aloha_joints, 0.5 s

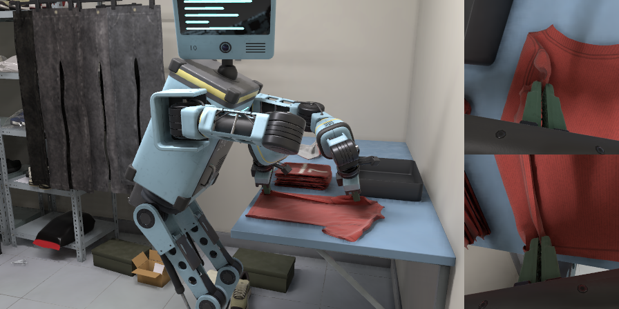R joints 118 24 -118 141 49 -46 130, 258 9 858, 0 51 -86, 1 -86 -51, 2. L joints 110 -10 -101 58 67 -102 73, 565 0 867, 22 50 -84, 14 -86 -48, 4. Torso joints 412. Base. Camera 567 -1427 1361, -29 93 -25, 96 29 0
[1.921, -0.179, -1.771, 1.008, 1.172, -1.779, 1.274, 0.04, 2.067, 0.415, -2.055, 2.460, 0.863, -0.808, 2.269, 0.02, 0.412, 0.000, 0.000, 0.000]

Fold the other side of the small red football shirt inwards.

[1.876, -0.285, -1.830, 0.864, 1.121, -1.787, 1.278, 0.05, 1.995, 0.503, -2.086, 2.471, 0.739, -0.751, 2.242, 0.04, 0.412, 0.000, 0.000, 0.000]
